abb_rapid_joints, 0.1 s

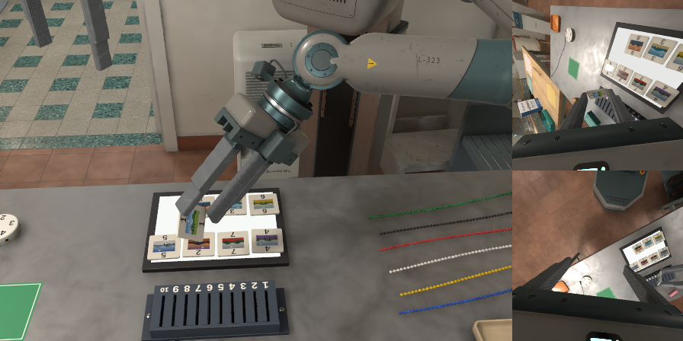R joints 109 28 -92 85 -74 98 -122, 651 -145 264, 0 0 -100, 0 100 0, 128. L joints 86 47 -88 112 61 -55 140, 711 147 126, 57 -36 -74, -69 26 -67, 49. Torso joints 686. Camera 1087 495 612, -64 -43 -64, -56 83 0
T_ROB_R: MoveAbsJ [109.0,27.8,-92.1,84.9,-73.9,98.1,-121.9], vmax, fine, tool0;
T_ROB_R: g_MoveTo 128.0;
T_ROB_L: MoveAbsJ [86.1,47.0,-88.2,111.9,60.5,-55.2,139.6], vmax, fine, tool0;
T_ROB_L: g_MoveTo 49.4;
Set_torso [686.1];

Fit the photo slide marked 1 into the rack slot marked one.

T_ROB_R: MoveAbsJ [109.1,27.7,-92.0,84.8,-73.8,98.3,-122.0], vmax, fine, tool0;
T_ROB_L: MoveAbsJ [84.4,52.0,-84.9,109.1,70.1,-51.8,143.5], vmax, fine, tool0;
T_ROB_L: g_MoveTo 43.8;
